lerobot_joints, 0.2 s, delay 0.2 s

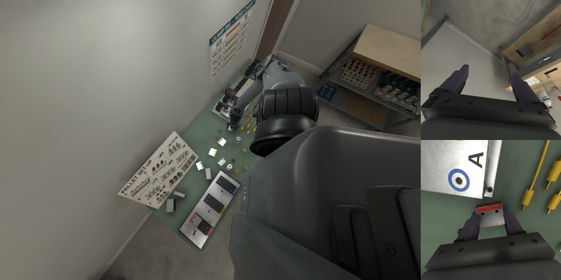R joints -19 66 -52 74 -16 -7 -6, 87 -556 18, 0 0 -100, -99 11 0, 52. L joints -20 -7 22 130 21 -84 -38, 337 423 304, 36 22 -91, -14 97 18, 94. Torso joints 741. Base. Head -80 69. Camera 170 -55 998, 6 -36 -93, -98 -17 0
{"right_j1.pos": -18.6, "right_j2.pos": 66.5, "right_j3.pos": -52.3, "right_j4.pos": 73.7, "right_j5.pos": -16.3, "right_j6.pos": -6.7, "right_j7.pos": -6.4, "right_grip.pos": 55, "left_j1.pos": -19.8, "left_j2.pos": -6.5, "left_j3.pos": 22.0, "left_j4.pos": 130.0, "left_j5.pos": 20.9, "left_j6.pos": -84.3, "left_j7.pos": -37.8, "left_grip.pos": 100, "t1.pos": 740.6, "forward.pos": 0.0, "left.pos": 0.0, "turn_left.pos": 0.0, "pan.pos": -80.0, "tilt.pos": 68.8}

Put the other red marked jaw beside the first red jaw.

{"right_j1.pos": -28.4, "right_j2.pos": 63.6, "right_j3.pos": -35.9, "right_j4.pos": 74.6, "right_j5.pos": -21.3, "right_j6.pos": -8.9, "right_j7.pos": -12.9, "right_grip.pos": 44, "left_j1.pos": -19.9, "left_j2.pos": -6.3, "left_j3.pos": 21.8, "left_j4.pos": 130.1, "left_j5.pos": 20.9, "left_j6.pos": -84.4, "left_j7.pos": -37.6, "left_grip.pos": 100, "t1.pos": 739.6, "forward.pos": -0.1, "left.pos": -0.2, "turn_left.pos": 0.0, "pan.pos": -80.0, "tilt.pos": 68.8}
